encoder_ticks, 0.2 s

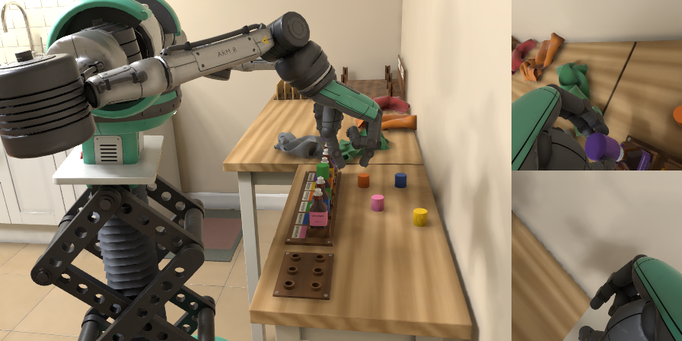R joints 105 100 -93 136 70 -65 40, 404 -330 253, 0 1 -100, 100 0 0, 11, tips 15 29 124, 15 65 126, 6 44 74, -10 40 66, -21 39 60. L joints 60 50 -65 118 31 -99 91, 490 203 141, 0 1 -100, -82 -58 0, 23, tips 15 -27 124, 24 -64 126, 6 -65 126, -10 -42 59, -21 -40 54. Torso joints 264. Camera 199 -1050 524, 7 93 -35, 99 -10 -7
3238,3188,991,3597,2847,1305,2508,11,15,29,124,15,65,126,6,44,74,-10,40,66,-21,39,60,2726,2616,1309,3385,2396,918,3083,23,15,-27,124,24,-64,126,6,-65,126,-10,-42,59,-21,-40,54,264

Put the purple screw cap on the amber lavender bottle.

3238,3188,992,3597,2847,1305,2508,10,15,29,124,15,65,125,6,44,74,-10,40,66,-21,39,60,2709,2615,1299,3374,2378,938,3089,8,15,-32,123,23,-61,125,6,-62,125,-10,-41,59,-21,-40,54,264
